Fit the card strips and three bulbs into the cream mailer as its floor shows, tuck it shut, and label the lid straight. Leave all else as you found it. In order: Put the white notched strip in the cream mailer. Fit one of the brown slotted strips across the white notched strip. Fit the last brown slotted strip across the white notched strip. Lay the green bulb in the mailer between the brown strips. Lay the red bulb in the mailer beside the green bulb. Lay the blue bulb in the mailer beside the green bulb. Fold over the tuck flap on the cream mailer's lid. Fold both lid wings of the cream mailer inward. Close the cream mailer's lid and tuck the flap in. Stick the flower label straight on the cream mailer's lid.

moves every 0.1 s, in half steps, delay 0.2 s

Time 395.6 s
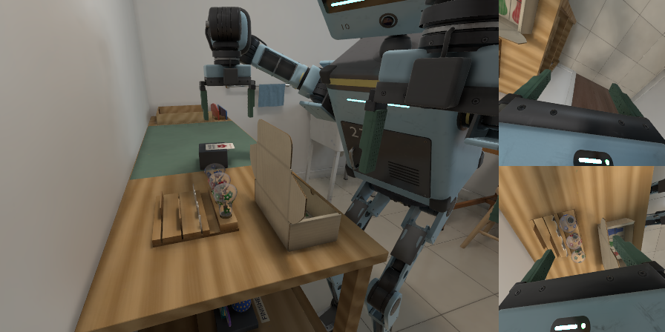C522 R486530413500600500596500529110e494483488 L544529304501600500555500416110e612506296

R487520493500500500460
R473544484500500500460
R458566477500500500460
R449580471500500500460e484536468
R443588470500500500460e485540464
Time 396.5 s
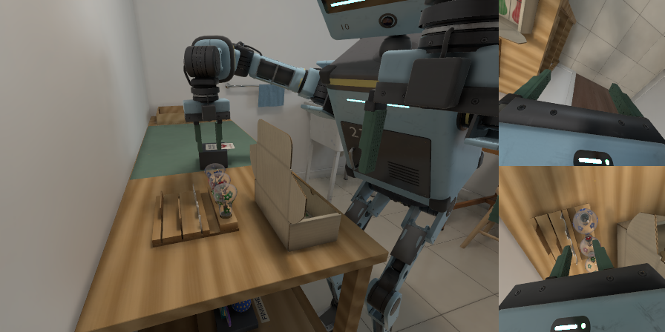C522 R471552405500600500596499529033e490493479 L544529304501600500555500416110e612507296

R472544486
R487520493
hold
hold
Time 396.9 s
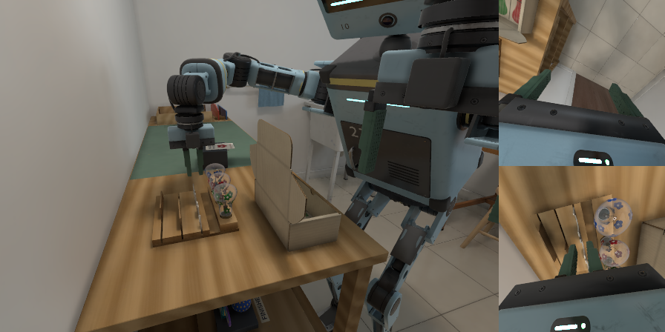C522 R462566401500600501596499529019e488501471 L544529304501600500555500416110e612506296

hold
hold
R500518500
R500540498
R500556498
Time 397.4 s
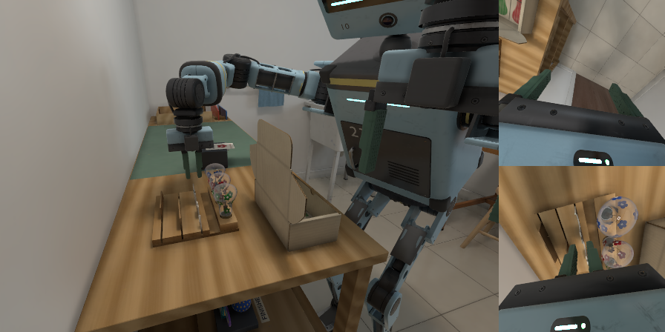C522 R462567401500600500596500529019e488501471 L544528304501600500555500416110e612506296

R500558498
R500550500
R500536500
R500520500
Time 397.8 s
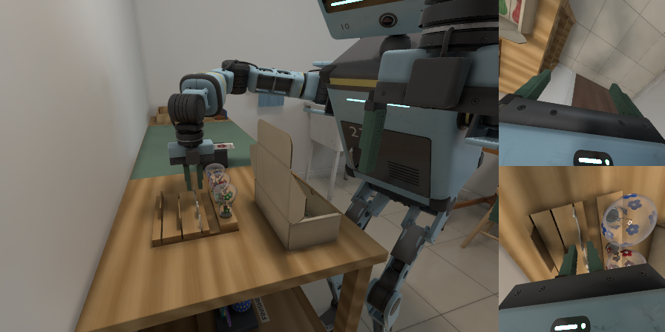C522 R462579400500600500596500529019e487508470 L544529304501600500555500416110e612506296

Re500498498
hold
R500498500498500500497
hold
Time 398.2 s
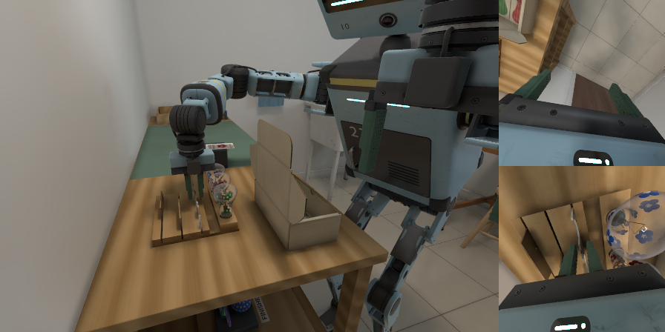C522 R462583400500600500596500529019e487509470 L544528304501600500555500416110e612506296

R500500500500500500497
R500500500500500500497
R500500500500502500497
R500500500500500500497
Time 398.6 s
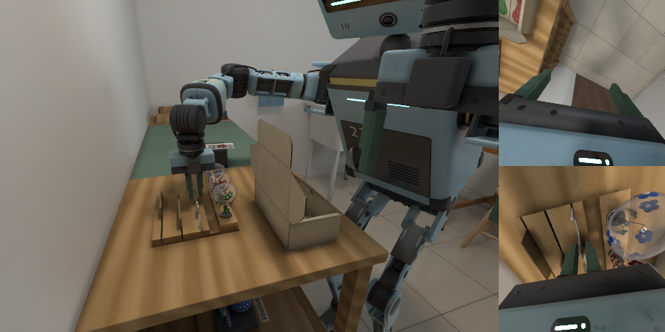C522 R462583400500600500596500529015e487509470 L544528304501600500555500416110e612506296

hold
R500500500500500500497
hold
R500500500500500500497
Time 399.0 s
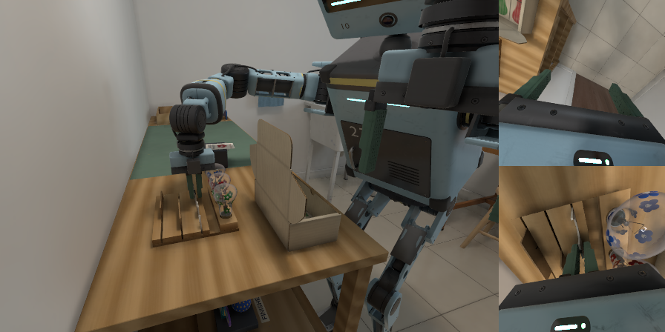C522 R462583400500600500596500529004e487509470 L544528304501600500555500416110e612506296

hold
hold
R500498500500500500506
R500482500
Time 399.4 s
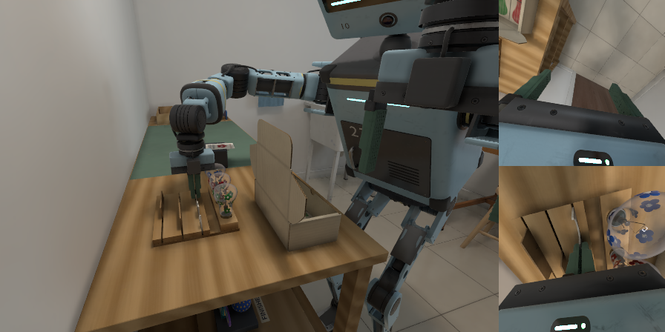C522 R462583400500600500596500528003e487509470 L544528304501600500555500416110e612506296

R500460500500502498500
R502438500498504491500
R504424499497506485500e503470505 Le500500498
R509408498496510479500e506464499
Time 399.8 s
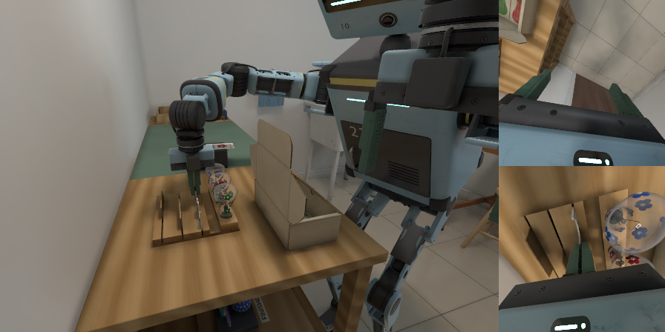C522 R462577400501600500596499528003e487506471 L544528304501600500555500416110e612506296

R513394494495510475500e507466495
R517390497495510475500e507468495
R521388496494508478500e509466498
R527394497495506483500e509466498
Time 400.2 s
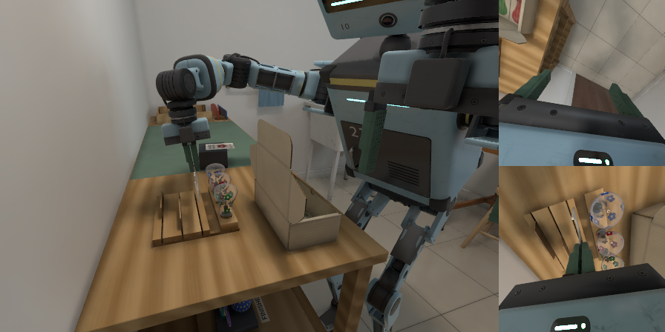C522 R464556400517598495596484521003e489499471 L544529304501600500555500416110e612507296

R533394496495506483500e511462496
R542398496497506485500e513462498
R549402498498506487500e512462500
R562406496498504489500e513462507
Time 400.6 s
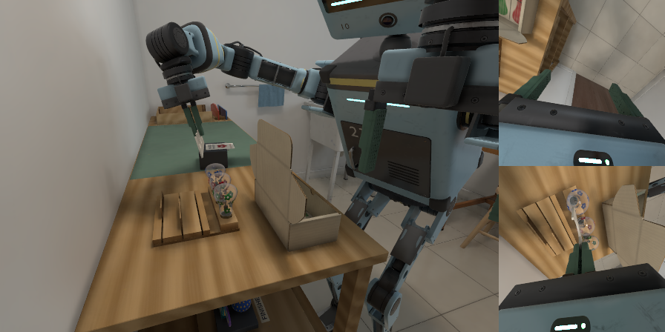C522 R469535399528595490595473518003e490493470 L544528304501600500555500416110e612507296

R574418496498504491500e513464515
R586438497499502494500e513468519
R596456499499500496500e511472525
R604480498500498500500
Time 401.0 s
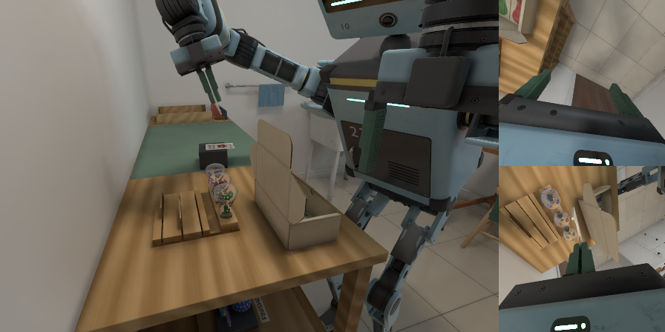C522 R482515398535593488593467515003e493485472 L544528304501600500555500416110e612507296

R604504498502498502500
R600530497501498506500
R596550499502496509500e493514505
R586564499502494511500e493514495
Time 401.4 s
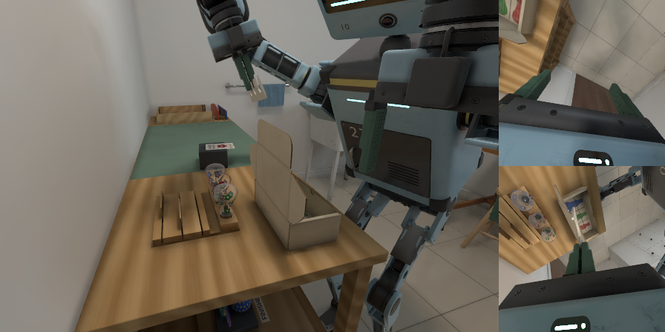C522 R507511398534593488593468515003e495480478 L544528304501600500555500416110e612507296

R578576497502494513500
R568586497503494515500
R556592497505494515500
R541598498505492517500e501506464
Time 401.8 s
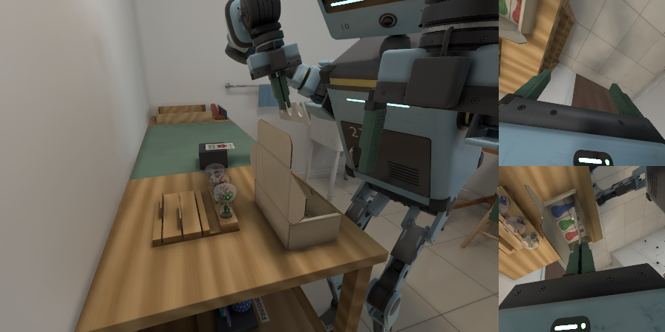C522 R525526397526596491595476519003e494482475 L544528304501600500555500416110e612507296

R531604498504490519500e502508458
R513606498506490524500e501514453
R498602498506492524500e501518451
R492580498502492519500e503514462
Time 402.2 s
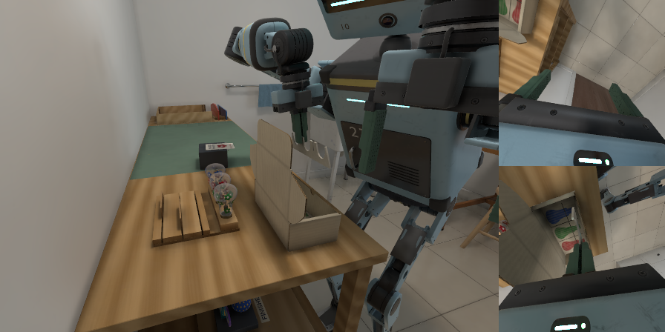C522 R533548397513599497596489524003e494485465 L544529304501600500555500416110e612507296

R492556498502494513500
R496526499501498506500
hold
R500500500
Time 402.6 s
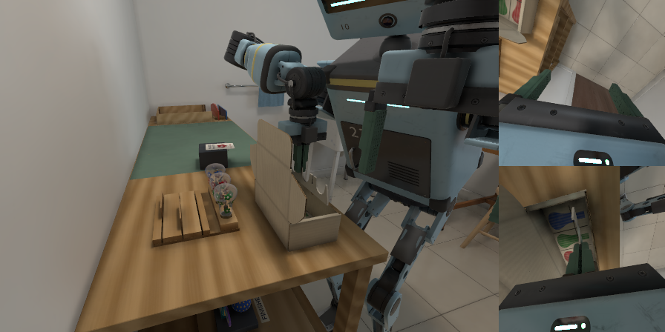C522 R532563396500600500596500528003e494487459 L544528304501600500555500416110e612507296

hold
hold
Re509482498
Re522456494
Re535436491
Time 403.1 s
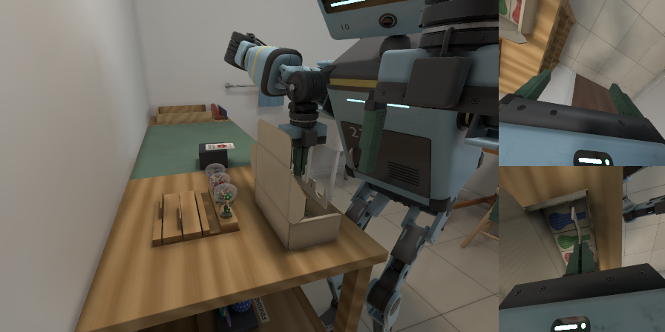C522 R532564396500600499596500528003e495486459 L544528304501600500555500416110e612507296

Re541434488
Re545434487
R498500502e550438485
Re552442484
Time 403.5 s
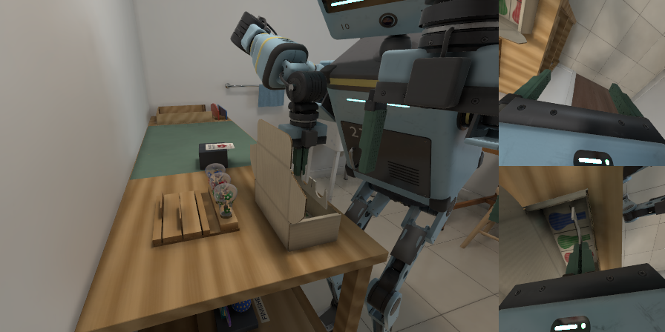C522 R532564396500600500596500528003e501476458 L544529304501600500555500416110e612507296

Re553450482
R500498500500498502500e551456481
Re533474488
hold
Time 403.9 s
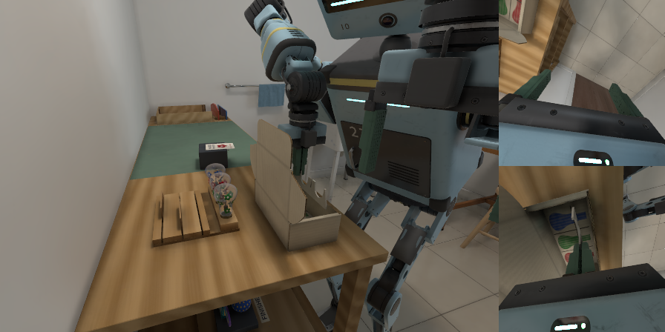C522 R532564396500600500596500528003e512463454 L544528304501600500555500416110e612507296

hold
R498504500
R496518501502502498500e485516495
R491536502e471534490
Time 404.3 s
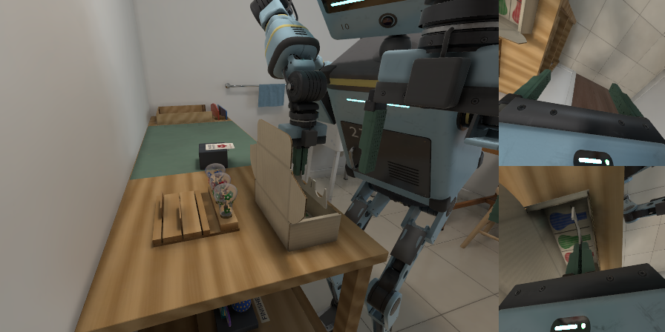C522 R532563396500600499596500529003e516459453 L544528304501600500555500416110e612507296

R490554500e460550486
R490564500e454562485
R492554498e462558488
R494538499e473544495
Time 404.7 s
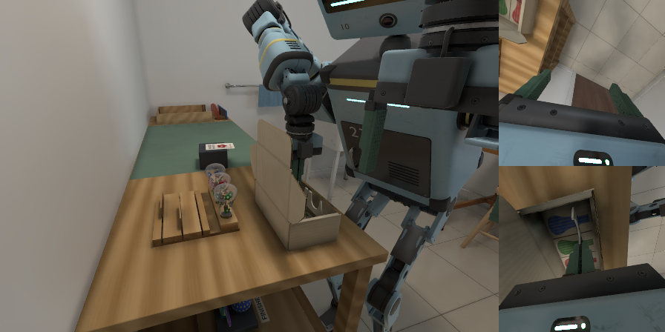C522 R530574397501600501596499528003e508470450 L544528304501600500555500416110e612507296

R498520500e484524499
hold
hold
hold
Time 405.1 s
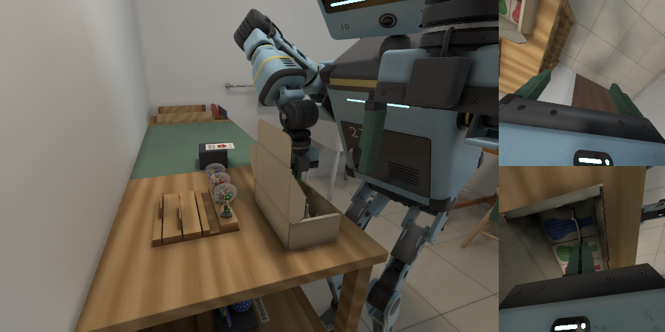C522 R529579396500600500596500528003e504476449 L544528304501600500555500416110e612507296

Re511488494
Re534466480
Re551452471
Re557452470
Re557460470
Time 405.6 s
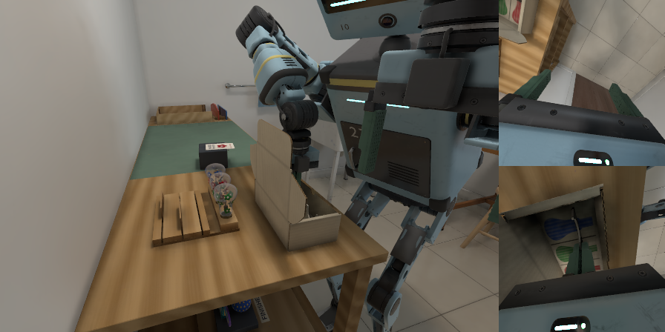C522 R529580397501600501596499528003e507473448 L544529304501600500555500416110e612507296

Re557464470
Re553470472
Re543480478
hold
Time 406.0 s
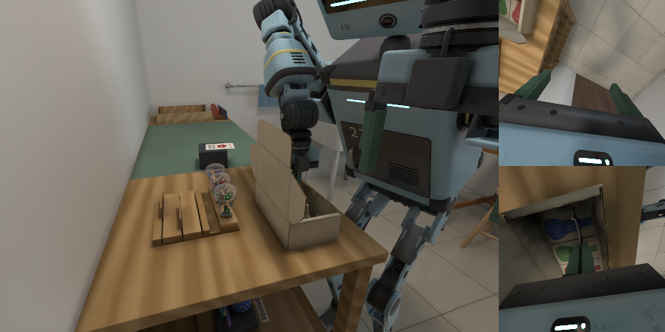C522 R529579397501600501596499528003e522462439 L544528304501600500555500416110e612507296

hold
hold
hold
R500500500
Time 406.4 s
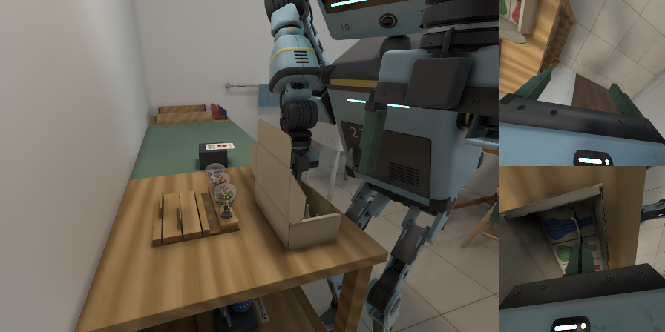C522 R529579396501600500596499528003e525461438 L544528304501600500555500416110e612507296

R498506500
R496516499
R494522499e488516489
R494522499e485518491
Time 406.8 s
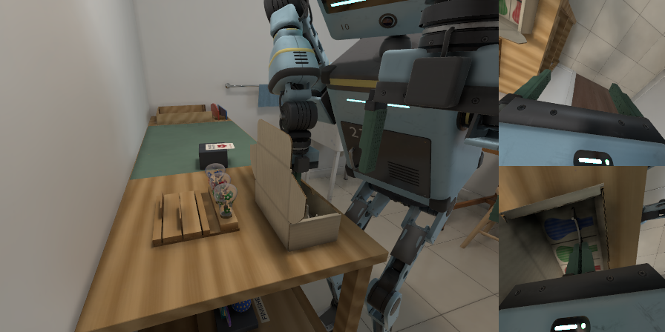C522 R529581396501600501596499528003e524462437 L544528304501600500555500416110e612507296

R496516499e489514494
hold
hold
hold
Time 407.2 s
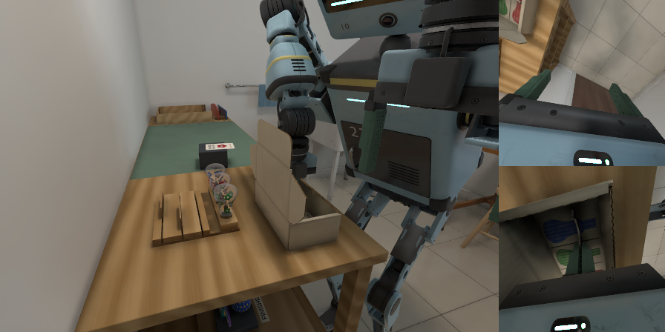C522 R528584396501600501596499528003e522464436 L544528304501600500555500416110e612507296

R498504498500500500521
hold
hold
R500502500
R502496500
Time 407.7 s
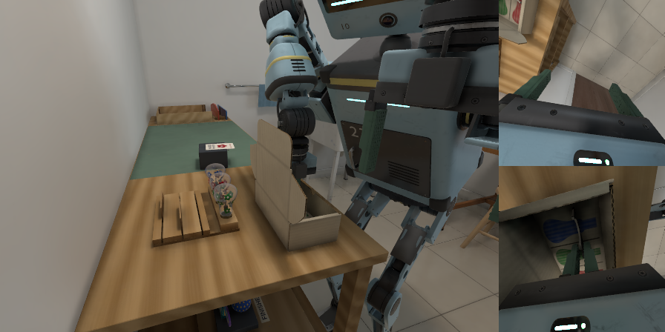C522 R528584396501600501596499528017e522465436 L544529304501600500555500416110e612507296

R505474503e489492524
R509448506500500500497e476484550
R511422516500498502500e471476576
R513406529501498504500e469474594
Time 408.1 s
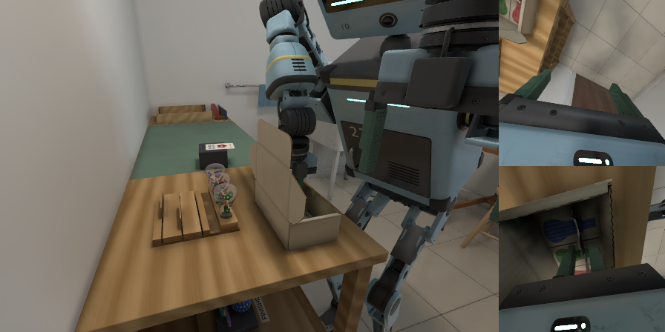C522 R529581396501600501596499528024e519463441 L544529304501600500555500416110e612507296

R506402544501498506500e469480606
R493406556500498508500e461494617
R476410560498498508500e453512623
R460416559499496506500e453530623
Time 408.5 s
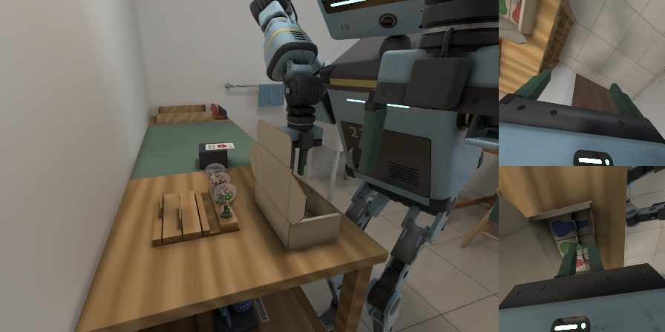C522 R531564402497600500596502529021e515459457 L544529304501600500555500416110e612507296

R442424554499496506500e455548615
R428434547497498505500e455564603
R410448533495498503500e457576585
R398468521496498501500e459582561
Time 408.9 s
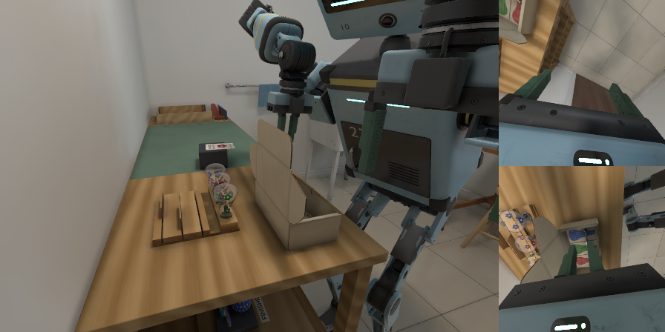C522 R521543416491600498594509532021e503468489 L544529304501600500555500416110e612507296

R391490505494498499500e460588537
R392506491492498498500e468574518
R394524477493498496500e478550500
R401534464491500496500
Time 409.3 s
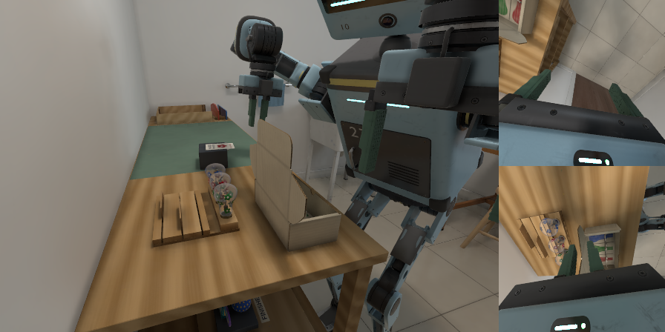C522 R499537419491599492594511533021e495485499 L544528304501600500555500416110e612507295

R409546453489500496500
R417556447489500494500
R424564440487500491500e481536451
R433566436487500491500e484536448
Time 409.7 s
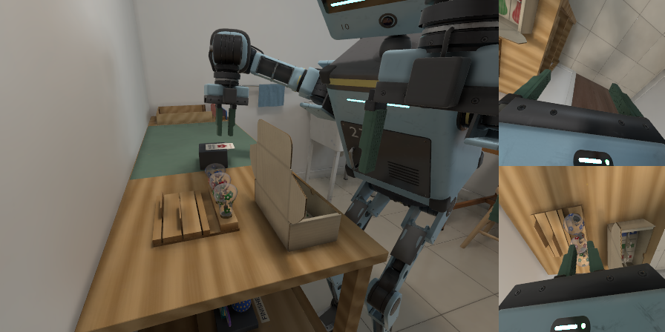C522 R478545412495599485594510532021e491494494 L544528304501600500555500416110e612507296

R440570433485502491500e485540442
R447572430485502491500
R453574428484502489500
R459572429482502488500
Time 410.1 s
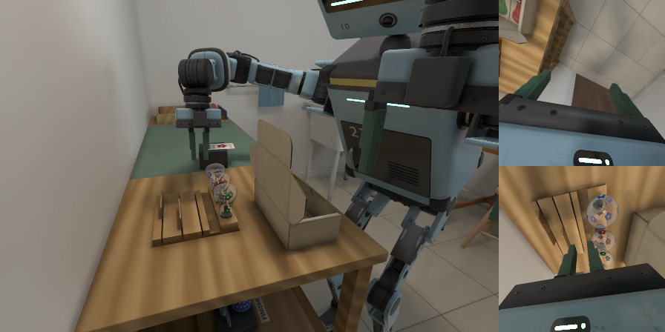C522 R464559399502597477595505530021e487503482 L544529304501600500555500416110e612507296

R473558442486504489500
R484540458489502492500
R493520476493502496500
hold
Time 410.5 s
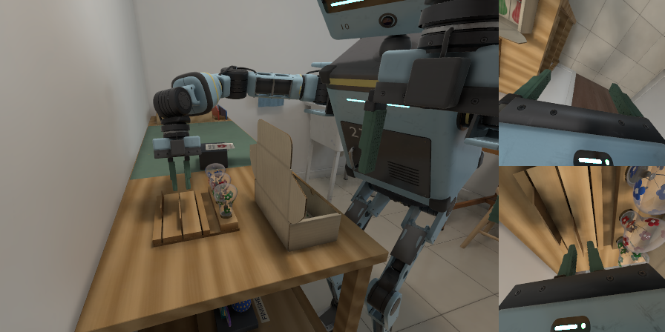C522 R456573386510594467596500528021e487514470 L544529304501600500555500416110e612507296

hold
hold
hold
R502518490
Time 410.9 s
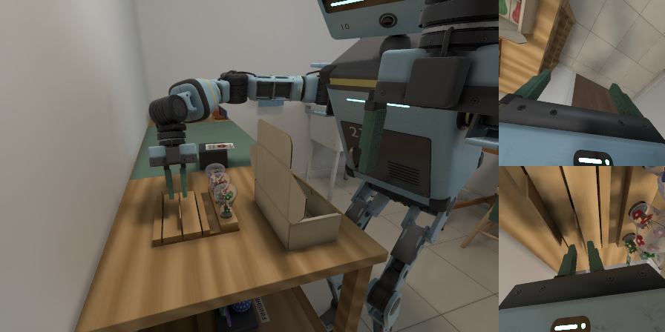C522 R455574384510593465596500527021e487515470 L544528304501600500555500416110e612507296

R505536483
R506542481
R503534484500500500497
R504522493e502506490
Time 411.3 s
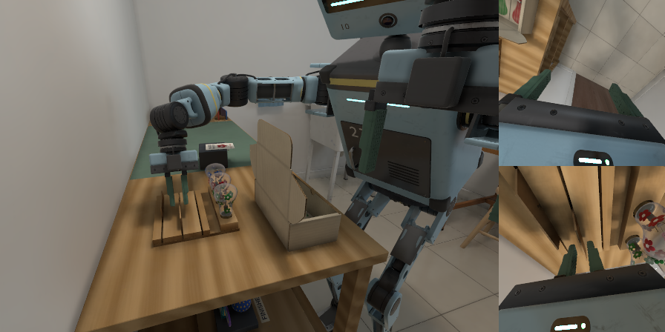C522 R455580381510593465596500527021e487518467 L544529304501600500555500416110e612507296

R500508498500500500497
R500498500
R500498500500500500497
hold
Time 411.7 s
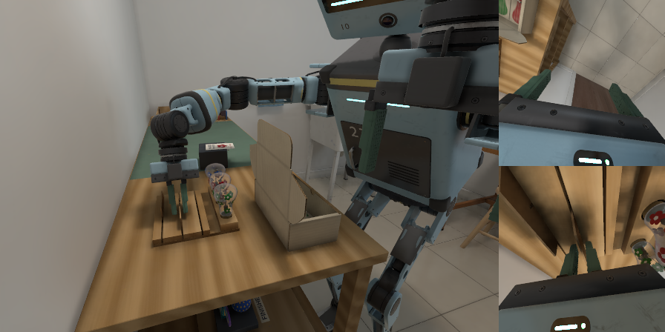C522 R456583380510593465596500527016e487519465 L544528304501600500555500416110e612507296

R498500500500500500497
R500500500
R502500500500500500497
R500500500
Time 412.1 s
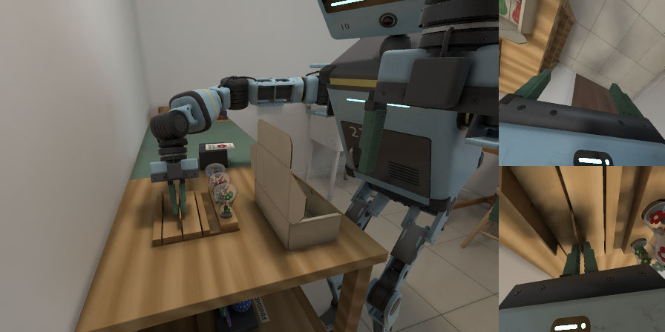C522 R456583380510593465596500528009e487519465 L544528304501600500555500416110e612507296

R500498500500500500497
R500482500
R500462502
R502444513505508497506
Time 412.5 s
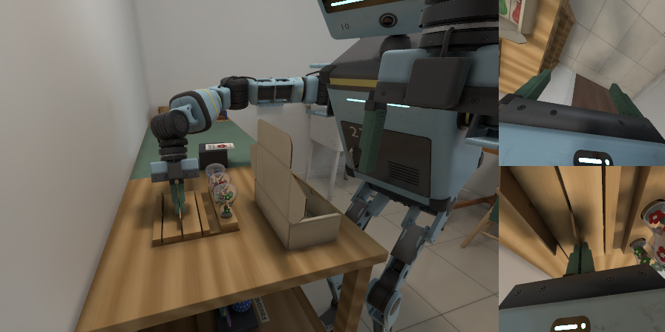C522 R456582380511593465596500528002e487519465 L544528304501600500555500416110e612507296

R505434525509516494500e498458518
R508420540514522491500e501444527
R512414551517526487500e500442529
R515410558519530485500e506444534
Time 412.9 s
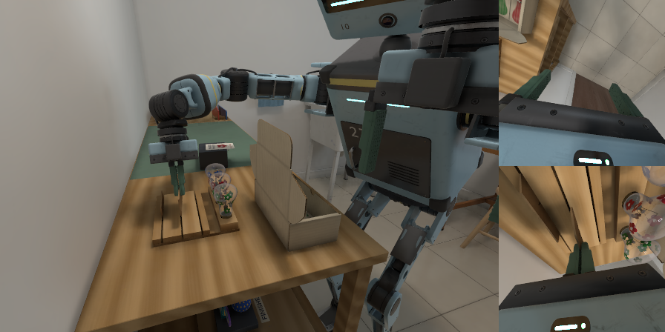C522 R457569384511594468598496520002e487512468 L544529304501600500555500416110e612507295

R517416567522534484500e506450534
R520424573524536484500e509450538
R526434583525538485500
R535446591527540485500
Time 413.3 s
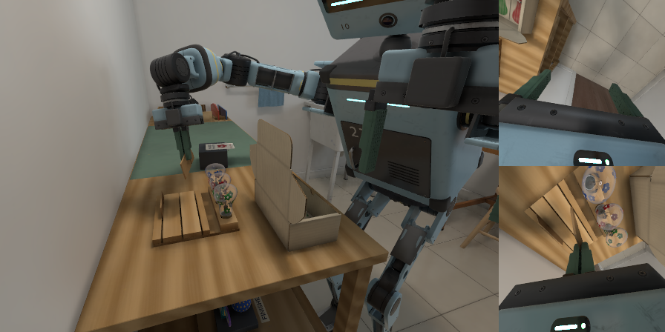C522 R461549399515597480598483491002e488498477 L544529304501600501555500416110e612507295

R543460594527542485500
R553474594527542485500e513478566
R564488590527540485500e515482566
R575500582527538487500e515492566
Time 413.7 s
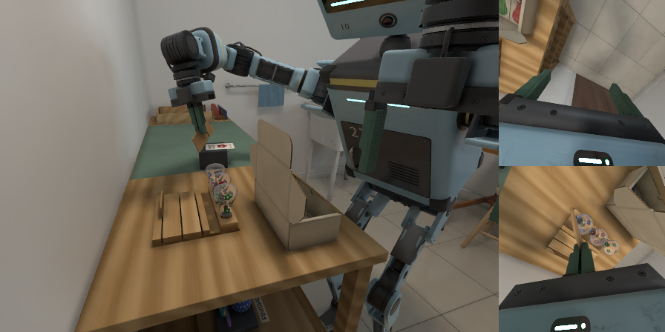C522 R468540416520598492590478462002e490493487 L544528304501600500555500416110e612507296

R584510572524536491500e516496562
R591518557524534494500
R597520544520532500500
R600522528518528504500e507510528
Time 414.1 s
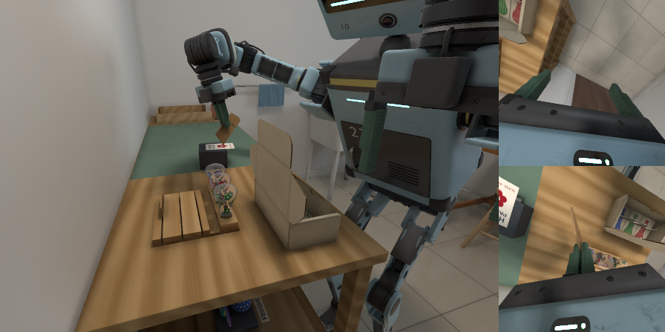C522 R485541433527596504574482435002e494490502 L544528304501600501555500416110e612507296

R603524514517526505500e502506511
R604524498515522509500e494502487
R603520484512520511500e489498465
R602518471510518512500e489480441
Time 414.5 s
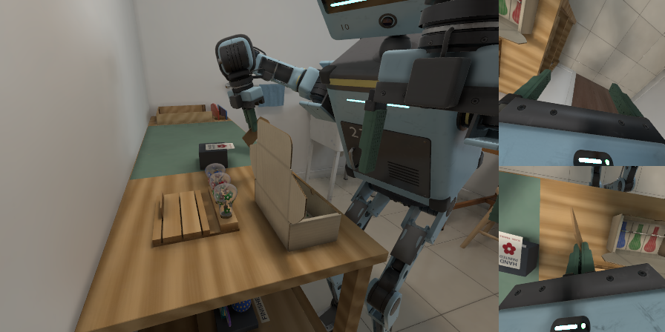C522 R510546438523596512558496418002e495491507 L544528304501600500555500416110e612507296

R596518460507516514500e494464419
R591516445505514517500e498454398
R582516435500514518500
R569516422495514524500e509474371
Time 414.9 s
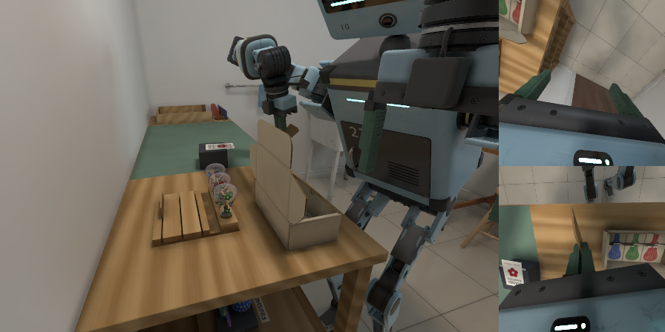C522 R527549431515598516548507413002e494487497 L544529304501600500555500416110e612507296

R556518411493512527500
R538520400488510528500
R517522393482508531500
R493526393480506531500
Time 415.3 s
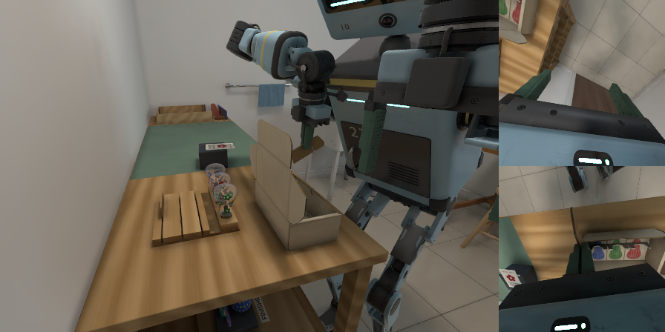C522 R541553411495599512536513408002e498478462 L544528304501600500555500416110e612507296

R474530397478506530500
R454534403478506528500e531502437
R446532412479504524500e521508453
R454524432482500519500e513510468
